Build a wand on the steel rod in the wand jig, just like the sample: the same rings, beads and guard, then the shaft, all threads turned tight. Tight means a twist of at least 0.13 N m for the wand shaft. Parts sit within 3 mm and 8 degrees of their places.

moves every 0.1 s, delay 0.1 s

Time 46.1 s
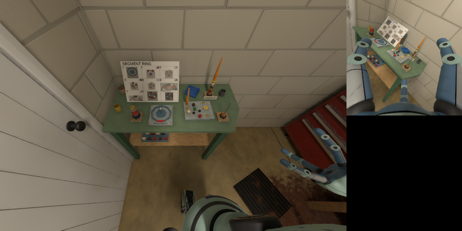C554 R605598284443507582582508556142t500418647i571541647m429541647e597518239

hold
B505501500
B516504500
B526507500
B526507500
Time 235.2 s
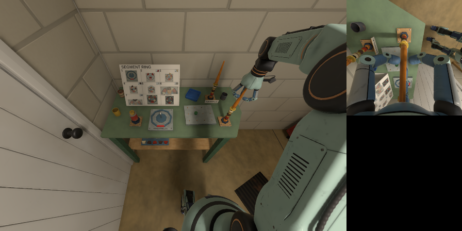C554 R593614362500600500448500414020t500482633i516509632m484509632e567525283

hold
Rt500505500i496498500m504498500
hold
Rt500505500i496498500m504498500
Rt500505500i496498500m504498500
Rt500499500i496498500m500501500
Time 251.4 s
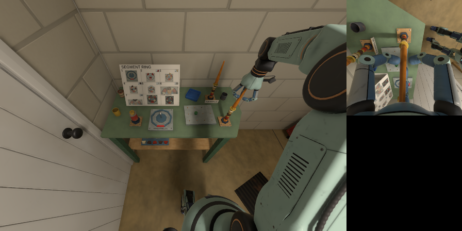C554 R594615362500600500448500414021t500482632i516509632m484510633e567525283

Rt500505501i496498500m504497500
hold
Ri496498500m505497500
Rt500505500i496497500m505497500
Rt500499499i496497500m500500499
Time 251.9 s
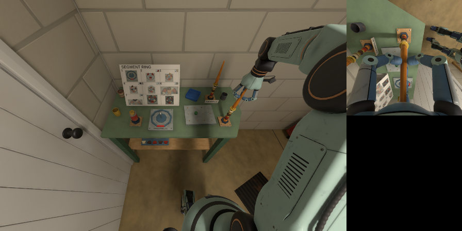C554 R594615362500600500448500414012t500486633i512507633m487508633e568525283

Rt500499499i496497500
Rt500503497i497498497m505497496
Rt500510495i492496493m512493492
Rt500512493i490495491m515491490
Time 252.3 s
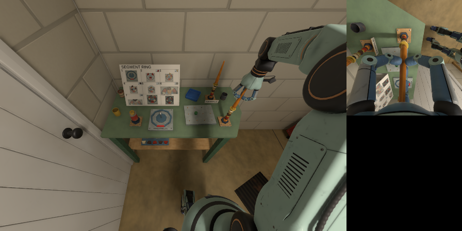C554 R594615362500600500448500414010t500486632i509505632m488507632e567525283

Rt500510494
R500500500500512500500i490494492
R500500500500534500500
R500500500500550500500t500510494i489494491m513490490
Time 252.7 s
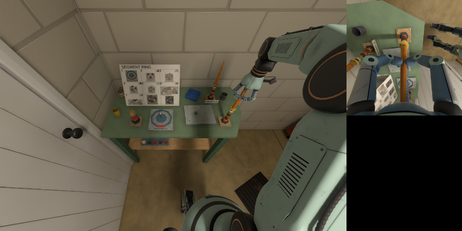C554 R594615362500600500436500423009t500487632i510505632m489508633e568525283

R500500500500554501500t500510493
R500500500500554501500t500512492i487494489m514488488
R500500500499554500500t500513491i485493487m516487486
R500500500499555500500i484492486m516487485
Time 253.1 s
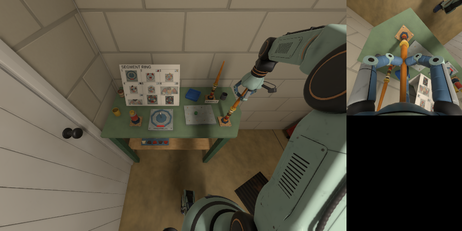C554 R594615362500600500400500504008t500487633i510505632m489508633e567525283

R500500500500555500500
R500500500500554501500
R500500500499554501500
R500500500499555501500
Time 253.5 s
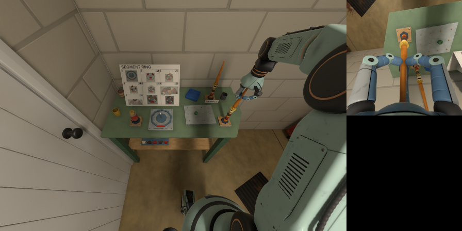C554 R594615362500600501428499569008t500487633i510505632m489508633e567525283

R500500500500555500500
R500500500500555500500
R500500500500555501500
R500500500500555501500
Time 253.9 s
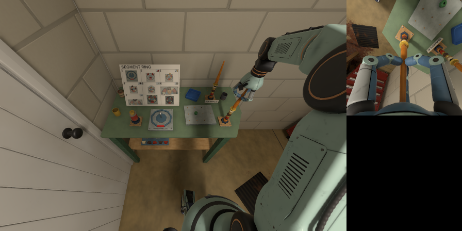C554 R594615362500600501514499599008t500487633i510505632m489508633e568525283

R500500500499554501500i484493486m516486485
R500500500499554500500
R500500500500555500500
R500500500500556500500
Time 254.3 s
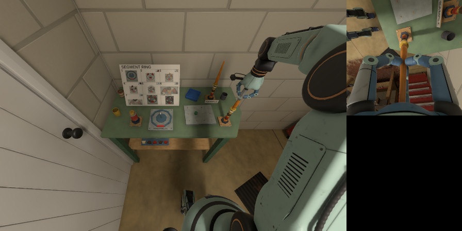C554 R594615362500600500576500565008t500487633i509505632m489508633e568526284

R500500499500555501500
R500500500500554501500
R500500500500554500500
R500500500500554500500m515485485
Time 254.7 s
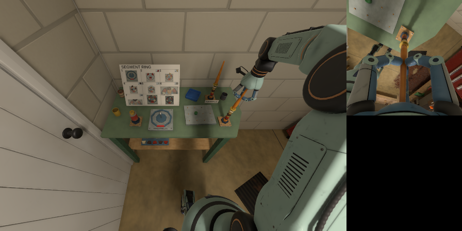C554 R594615362500600500599500486008t500487633i509505632m489508633e568525283

R500500500500554500500
R500500500500554500500
R500500500500554500500
R500500500500555500500
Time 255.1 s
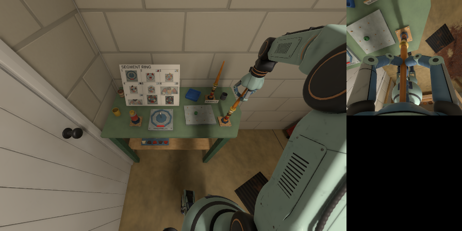C554 R594615362500600500557500418008t500487633i509505632m489507633e568525283

R500500500500554500500
R500500500500543500500
R500500500500521500500
hold
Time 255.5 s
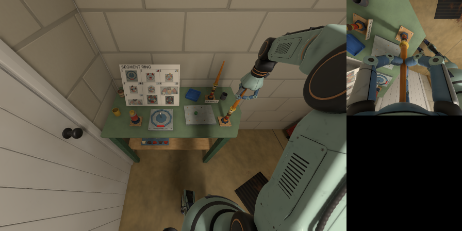C554 R594615362500600501491501400008t500487633i509505632m489507633e568525283

hold
R500500500500497500500t500511493i488495490m513490489
R500500500500491500500t500504498i496498497m504496497
R500500500500473500500t500499500i501500500m499500500
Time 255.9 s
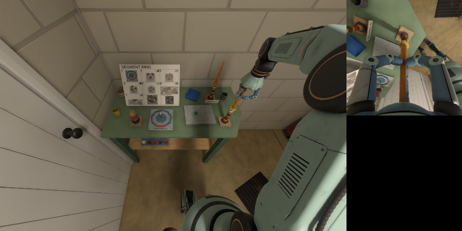C554 R594615362500600501494501400008t500487633i509505632m488507633e568525283

R500500500500455499500t500496500i503501500m497502500
R500500500500448499500t500494500i505502500m496503500
R500501500500446500500t500495500i507504500m496503500
R500501500500446500500i505503501m498501500
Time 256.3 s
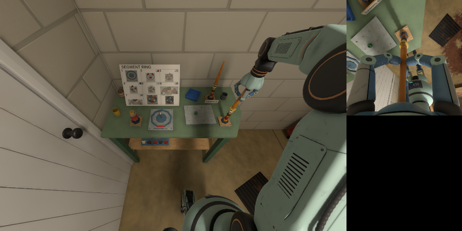C554 R593615362500600500558500418016t500483633i512507632m485509633e568525283

R500500500500446500500t500499500
R500499500501447500500
R500500500501445500500t500501500
R500500500500445499500
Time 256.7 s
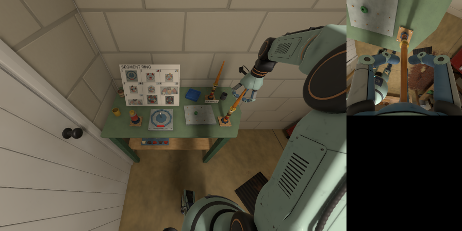C554 R593615362500600501599500487022t500481633i516509633m484510633e568525283

R500500500500445499500
R500500500500447500500
R500500500500445500500
R500500500500446500500
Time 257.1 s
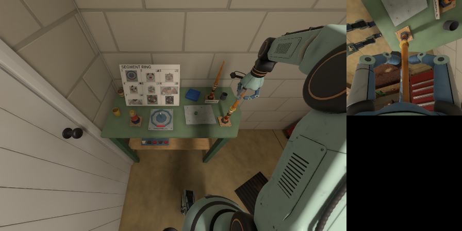C554 R593615362500600500576500566021t500482633i516509633m484510633e568525283

R500500500500446500500
R500500500500446500500
R500500500500446500500
R500500500501445500500
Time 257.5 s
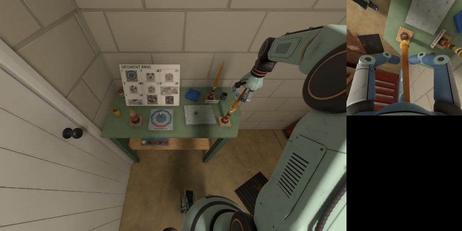C554 R593615362500600500503500600021t500482633i516509633m484510633e568525283

R500500500501445499500
R500500500500446499500
R500500500500446500500
R500500500500447500500
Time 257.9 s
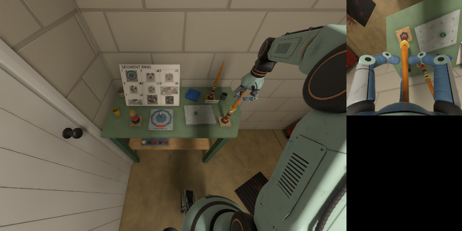C554 R593615362500600500428500569021t500482633i516509633m484510633e568525283

R500500500500446499500
R500500500501446499500
R500500500501445500500
R500500500500447500500
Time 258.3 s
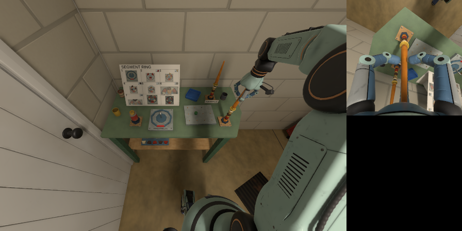C554 R594615362500600501400500493021t500482633i516509633m484510633e568525283

R500500500500450499500
R500500500500468500500
R500500500500489500500
hold
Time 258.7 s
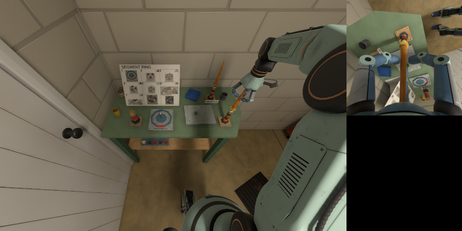C554 R594615362500600500421500439021t500482633i516509633m484510633e568525283

hold
Rt500505500i495497500m505497500
hold
Rt500505500
Rt500505500i495497500m505497500
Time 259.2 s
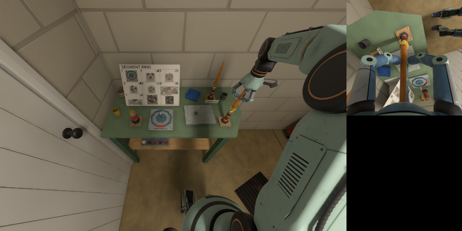C554 R593615362500600500421500439014t500485633i513507633m487508633e568525283

Rt500499499i495497499m500499499
Rt500500499i499500499m502498498
Rt500507494i491495492m511493491
Rt500514490i485492486m518490485
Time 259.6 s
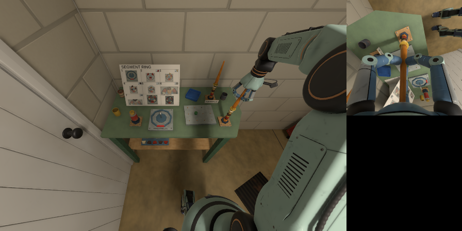C554 R593615362500600500421500439010t500486632i510505632m488507633e568525283

R500500500500504500500t500514491i484491486m518490485
R500499500500522500500
R500499500500541500500
R500499500500549500500t500514490i482490485m518488484
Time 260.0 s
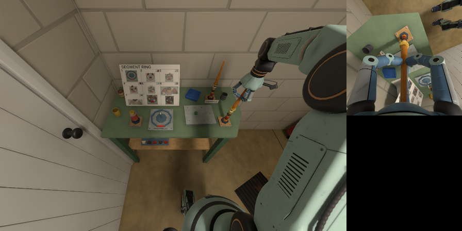C554 R594615362500600500409500459009t500488632i510506632m489508633e568525283

R500500500500550501500t500515489i480489482m520487482
R500500500500551501500t500517487i478488479m522486479
R500500500499551500500t500518486i478487478m523485477
R500500500499550500500
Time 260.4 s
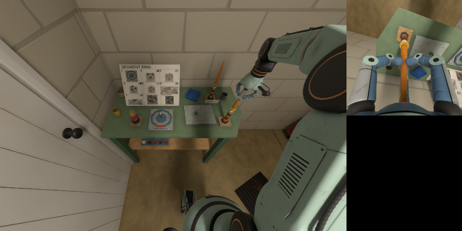C554 R594615362500600500406500535008t500488632i510506632m489508633e568525283

R500500500500550500500
R500500499500552501500
R500500499500551501500
R500500500500550500500
